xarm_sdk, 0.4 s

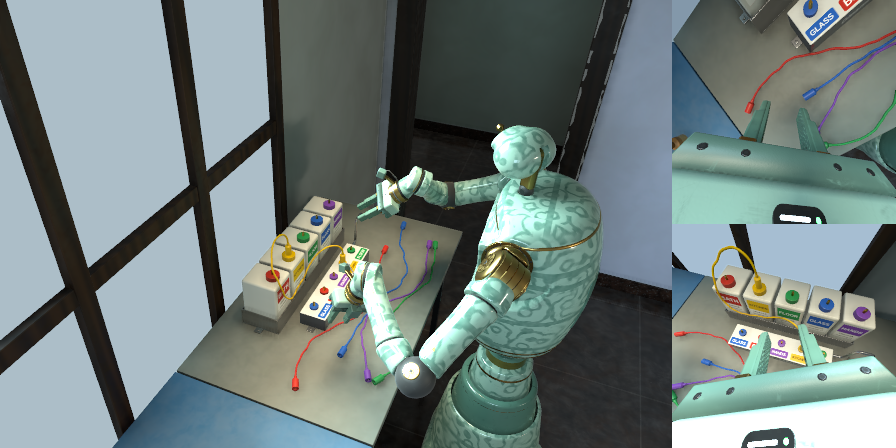R 521 -52 333, 76 19 -62, 40 -89 21, 39. L 460 273 187, 40 -5 -91, -73 -61 -29, 38. Base. Camera 23 1351 1346, 31 -75 -58, -92 -39 1
right.set_servo_cartesian([521.0, -52.4, 332.6, 161.1, -49.2, 38.4])
right.set_gripper_position(301)
left.set_servo_cartesian([460.0, 272.6, 187.4, -162.4, -16.3, -55.1])
left.set_gripper_position(294)
base.move(0.0, 0.0, 0.0)

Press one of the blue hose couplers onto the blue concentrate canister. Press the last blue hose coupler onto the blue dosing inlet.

right.set_servo_cartesian([498.4, -157.0, 294.0, 154.6, -28.2, 53.3])
left.set_servo_cartesian([457.1, 247.0, 164.1, -162.2, -6.2, -63.1])
base.move(-0.1, 0.1, 0.0)
